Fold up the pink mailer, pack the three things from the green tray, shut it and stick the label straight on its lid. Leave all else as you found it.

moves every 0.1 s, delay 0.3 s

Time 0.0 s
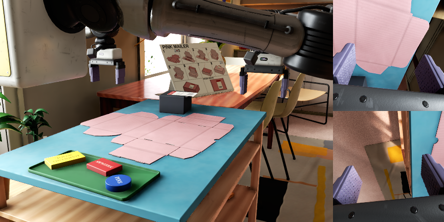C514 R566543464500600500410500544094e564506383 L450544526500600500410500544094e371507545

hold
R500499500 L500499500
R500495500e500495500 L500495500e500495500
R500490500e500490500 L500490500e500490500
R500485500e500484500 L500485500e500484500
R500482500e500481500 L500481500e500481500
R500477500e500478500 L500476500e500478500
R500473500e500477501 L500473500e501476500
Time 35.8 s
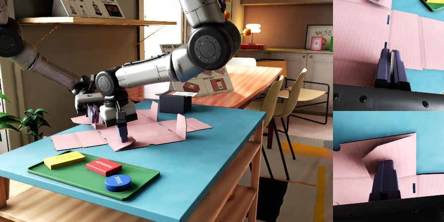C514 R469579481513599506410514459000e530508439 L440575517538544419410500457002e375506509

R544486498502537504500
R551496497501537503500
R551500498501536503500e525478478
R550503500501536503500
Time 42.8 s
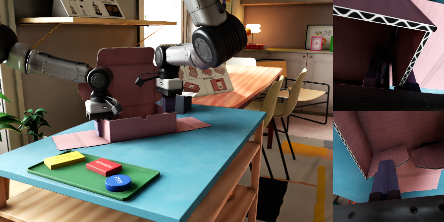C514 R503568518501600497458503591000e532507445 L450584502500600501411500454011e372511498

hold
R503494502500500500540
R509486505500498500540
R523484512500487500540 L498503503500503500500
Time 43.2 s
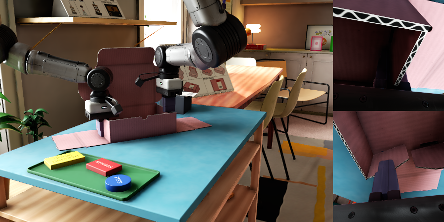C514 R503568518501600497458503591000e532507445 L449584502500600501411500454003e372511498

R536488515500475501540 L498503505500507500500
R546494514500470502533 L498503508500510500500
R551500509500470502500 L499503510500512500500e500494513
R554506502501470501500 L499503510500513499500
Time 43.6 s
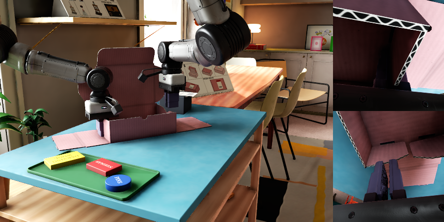C514 R509564521502600497447503585016e539502448 L449584502500600501410500456003e372511499

R555510497501470501500 L499503510500514500500
R555512491501470501500 L500503510500513500500
R554515488501470501500 L500503510500513500500
R547523486501468500500 L501503509500511500500
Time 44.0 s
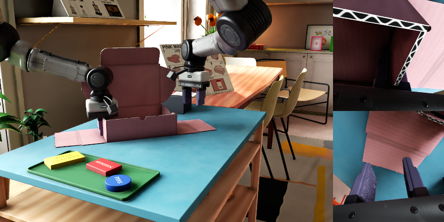C514 R530564524501600498416501555045e551493449 L449584505500600501404500472003e372509504

R537531487501468500500 L501503508500509500500
R521532492500474500500 L500503505500506500500
R508527497500482500500
R500516501
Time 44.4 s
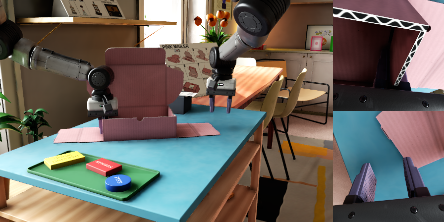C514 R551572519500600500401500513045e557487448 L450584508500600501401500488003e374507507

R499506500500497499500
hold
hold
R499507501
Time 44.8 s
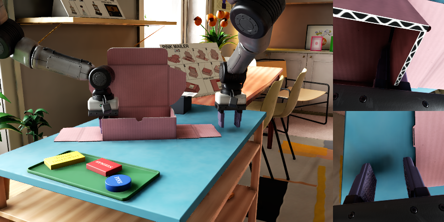C514 R555581518500600500400500492045e554489450 L450584509500600501400500491003e374507507

R498513503500499500500
R494511503
R493504501
R493500499
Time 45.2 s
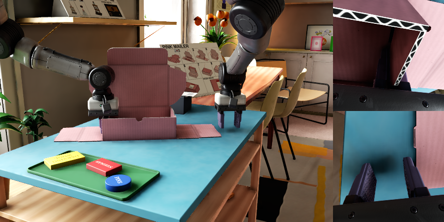C514 R555583518500600500400500491045e553491451 L450584509500600501400500491003e374507507

R493499499500500501500
R494494500500500506500
R494489500499500512500
R491487500498500517500
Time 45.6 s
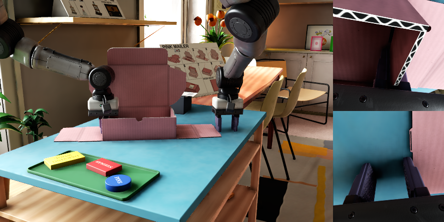C514 R552585518500600500400500490044e552492451 L450584509500600501400500491003e374507507

R488487499498500519500
R483488499498500520500
R479491499498500520500
R474499498499500515500e496503502
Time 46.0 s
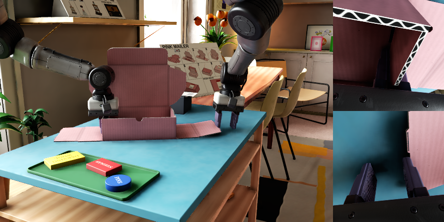C514 R551580518484599498402484490043e554490451 L450584509500600501400500491003e373507507

R470507498499500509500
R471510497500500502500
R476509498500500498500
R474503497499500503500
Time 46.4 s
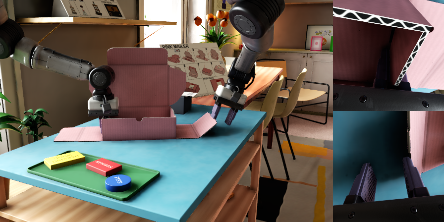C514 R544578517462592496408462491044e553490451 L450584509500600501400500491003e374507507

R478493498499500509500
R491489499500500508500
hold
hold
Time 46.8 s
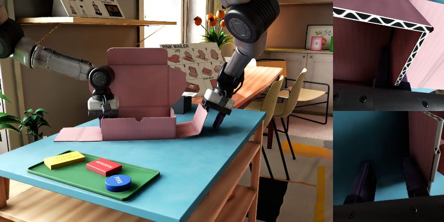C514 R534579517458591496410458491044e552492450 L449584509500600501400500491003e374507507

R497501500500500501500
hold
hold
R487493499499500507500
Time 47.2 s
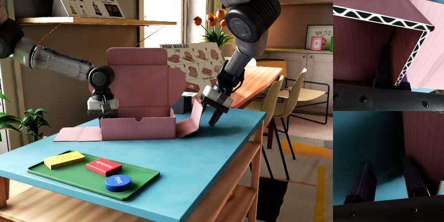C514 R533577517454589496412454491044e552492450 L449584509500600501400500491003e373507507

R477485497498500513500
R469483497498500515500
R466485496499500513500
R464489496499500509500
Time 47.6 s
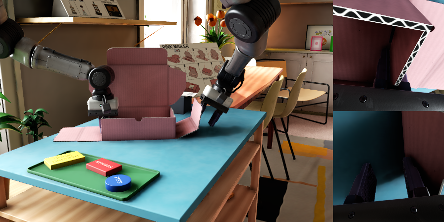C514 R530575516448585495415448492044e552492449 L449584509500600501400500491003e373507508

R465491496
R469493496
R474494497500500498500
R479495497501500495500
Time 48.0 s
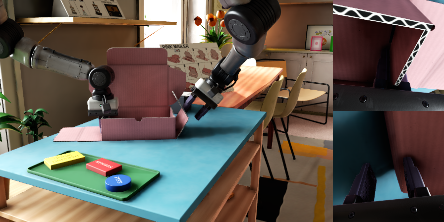C514 R517568515435576494424435493045e550494446 L449584509500600501400500491003e374507507

R482496498501500492500
R484500498501499487500
R486503499502499483500
R491505499502500480500
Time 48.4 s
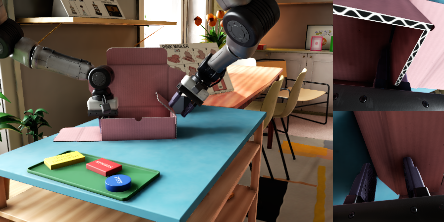C514 R508566514439579494421439493045e550494444 L449584509500600501400500491003e373507508

R495506499502500479500
R497507499502500479500
R499509499502500479500
R500512499502500479500
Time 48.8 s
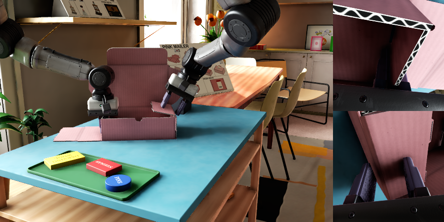C514 R503567514460591496409460491045e550494445 L449584509500600501400500491003e374507507

R500514500502500481500
R500515500502500485500
R502514500501500490500
R506512500
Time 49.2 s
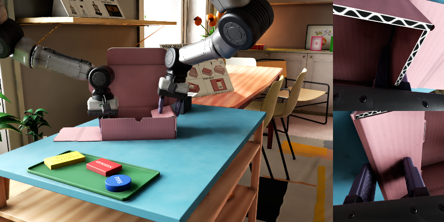C514 R502570513488599499401487490045e545498447 L449584509500600501400500491003e374507507

R509511501500500497500
R510514501501500494500 L499505501
R511515501501500490500 L498508501
R513508501501500488500 L497509500
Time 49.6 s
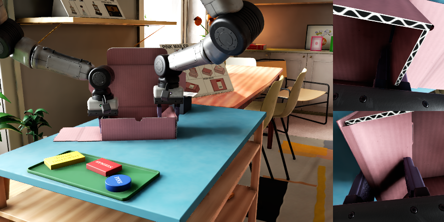C514 R503576514499600500400499490045e543499449 L449584509500600501400500491003e374507508

R517500502501500488500 L496511500
R519494502502500488500
R524492502502500489500
R524492501501500492500
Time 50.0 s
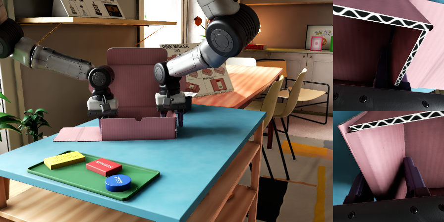C514 R507580514512599501401512490047e540501450 L449584509500600501400500491003e374507507

R520494500
R515498500499500496507
R514502500
R513507500
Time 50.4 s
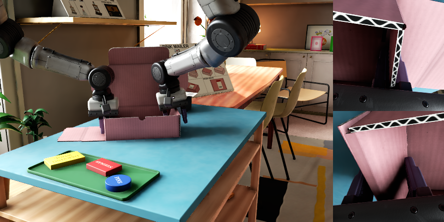C514 R511578515521598503403521491048e542500450 L450584509502600502400502493006e374507507

R513511499e501500503
R512512499e500500504 L494508499
R512513499 L496507499
R510517499 L497504499
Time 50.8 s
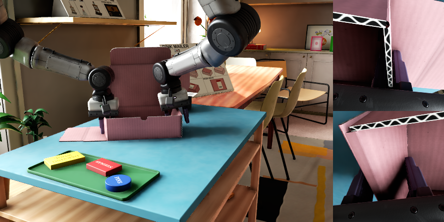C514 R511579515521598502403521490049e541500451 L450584509500600502400500493006e374507507

R510516498 L499502499
R511512497 L499502500
hold
hold
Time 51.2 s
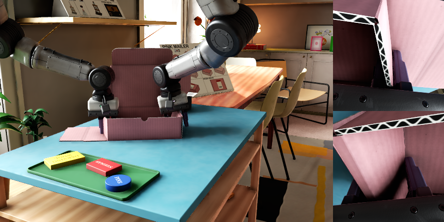C514 R511582515521598502403521490047e540501452 L450584509500600502400500494006e374507507

R506507498 L498502500499498500510
R504506499
L499501500
R504506499 L499500500
L505498499499498500500
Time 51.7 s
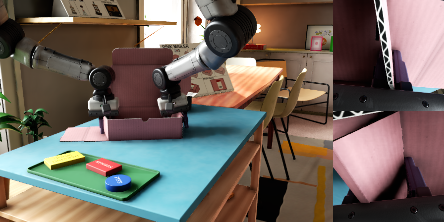C514 R511583515522598502403522490047e540501452 L450584509500600501400500493006e374507507

L508495499499498500500
L510493499
L509494500500499500500e507498504
hold
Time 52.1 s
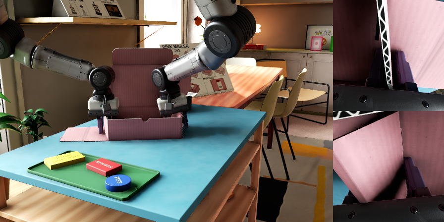C514 R511583515522597502403523490046e539501452 L451583509500600500400500491016e375507507

hold
hold
L501500500
L501500500500500500484
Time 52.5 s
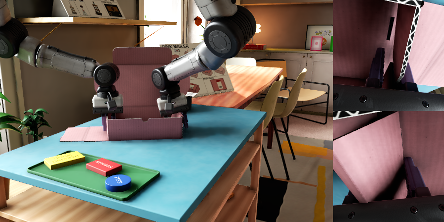C514 R511583515522597502403523490046e539501452 L453581509500600500401500490016e377507508

hold
hold
hold
hold
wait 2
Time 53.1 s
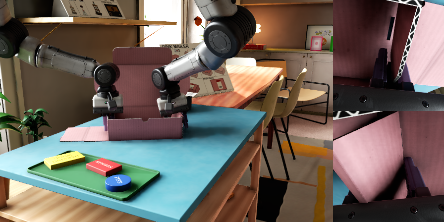C514 R511583515522597502403523490046e539501452 L453581509500600500401500490003e377507508

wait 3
L500501500
L500504500
L499508500
L499513500
L499517500
L498515499
hold
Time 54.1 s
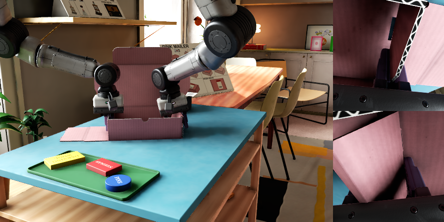C514 R511583515523597502403523490046e539501452 L454582509500600500401500490003e378507508

hold
R501498499500500501500 L498511499
R500492498500500504500 L498512499
R505490499500500503500 L496513499
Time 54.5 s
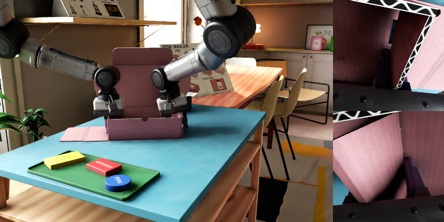C514 R511583515523597502403523490046e539501452 L454584509500600500401500490003e378507507

R513491500500500500500 L494512499
R517493502500500497500 L492512499
R521492502500501495500 L491512498
R522492502 L491512498
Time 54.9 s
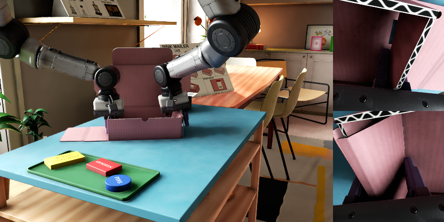C514 R512580515520598502403520490047e542500451 L454584509501600500401501490003e378507507

R519493501 L492512498
R514495501
hold
hold
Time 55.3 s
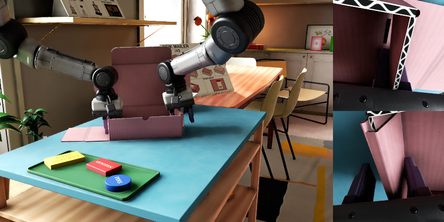C514 R517577516522598502403522490048e545498450 L453584509502600501400502490004e376507507

R510498500500500497507
R510499501
R510502501
R510505501
R509508501
R509511501
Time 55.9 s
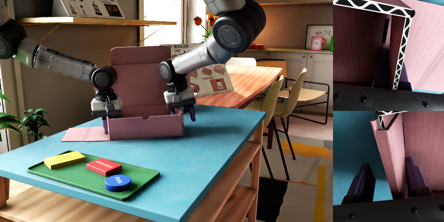C514 R517577516522598502403522489048e545498450 L453584509503600501400503490004e376507507

R509511500 L494510499
R509512500 L495509499
R508513499 L497507499
R507513499 L498505499
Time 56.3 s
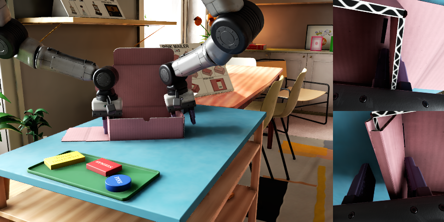C514 R517580516521598502403522489048e543499451 L453584509500600501400500490005e377507507

R506513499 L499505499
hold
hold
hold
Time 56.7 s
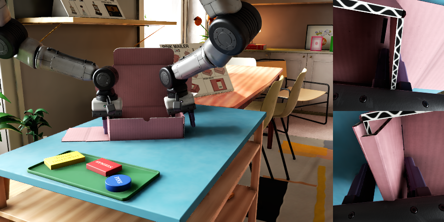C514 R517582516521598502403521489047e542500451 L453584509500600501400500490004e377507507

L502501500
R506511499500501497500 L505498500
R501509498500500501500 L508498500
R496506498499500506500 L507498500
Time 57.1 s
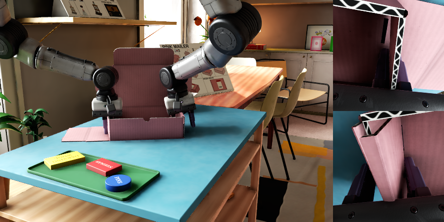C514 R517582516521598502403521489047e542500451 L453584509500600500400500490004e377507507

R491502497498500512500 L503499500
R488496497498500516500 L500500499
R489493497499500513500
R493492499
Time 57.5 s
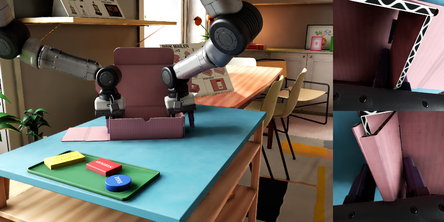C514 R515582516512599501401512489045e543499451 L455584509500600500401500489003e379507507

R497496500500500502500 L500500501
hold
R500500500
hold
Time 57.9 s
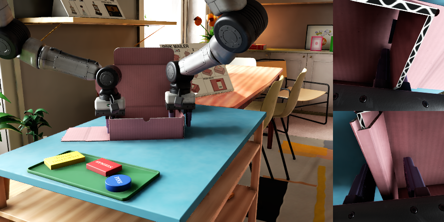C514 R512579515500600500401500489045e545498449 L455584509500600500401500490003e379507507

R500500500500500500460 L500500500500500499540
R500501501500500500460 L500500500500500499540
R500501500500500500460 L499500500500500500540
L500500500500500500540
R500500500 L500500500500500500540
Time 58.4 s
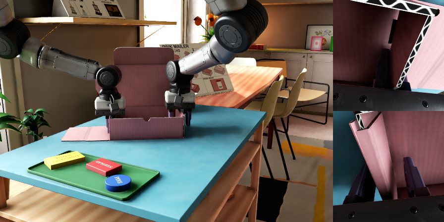C514 R512579515500600500401500489045e545498449 L455583509500600500401500490003e379507507

R500500500500500500464 L500501500500500500535
L500501500
hold
hold
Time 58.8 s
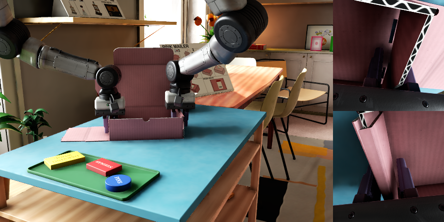C514 R512579515500600500401500489018e545498449 L455583509500600500401500490028e379507507

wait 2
L500499500
L500497500
L500496500
L500496500
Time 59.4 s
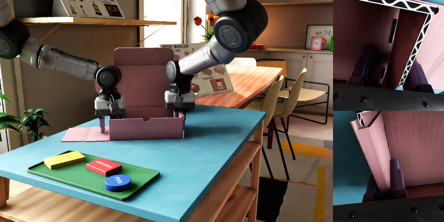C514 R512579515500600500401500489009e545498449 L455583509500600500401500490045e379507507

hold
L500499500
hold
hold
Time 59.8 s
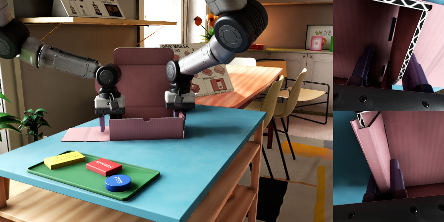C514 R512579515500600500401500489009e545498449 L455582509500600500401500490045e378507507

L500502494500500500472e500500500
L501503489e501501497
L501505491e502501496
L501506498
L499506504
